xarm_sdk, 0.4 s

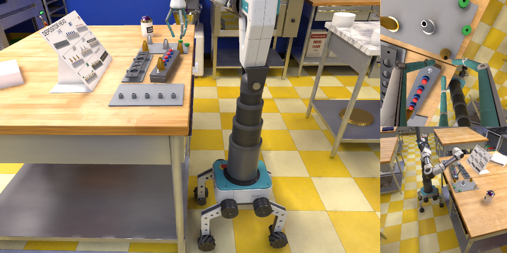R 314 -494 1010, 0 1 -100, -97 23 0, 51, tips 0 -32 199, 28 16 200, -28 16 199. Base. Camera 306 1060 1438, -2 -83 -56, -100 4 -2
arm.set_servo_cartesian([314.4, -493.8, 1010.5, 179.7, 0.6, -103.5])
arm.set_gripper_position(248)
arm.move_thumb(0.0, -31.8, 199.3)
arm.move_index(27.7, 16.0, 199.7)
arm.move_middle(-27.5, 15.9, 199.3)
base.move(0.0, 0.0, 0.0)

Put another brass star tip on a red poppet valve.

arm.set_servo_cartesian([310.9, -507.9, 986.0, 179.8, 0.0, -103.5])
arm.set_gripper_position(247)
arm.move_thumb(0.0, -31.7, 199.2)
arm.move_index(27.7, 16.1, 199.7)
arm.move_middle(-27.0, 16.2, 199.2)
base.move(-0.1, -0.3, 0.0)
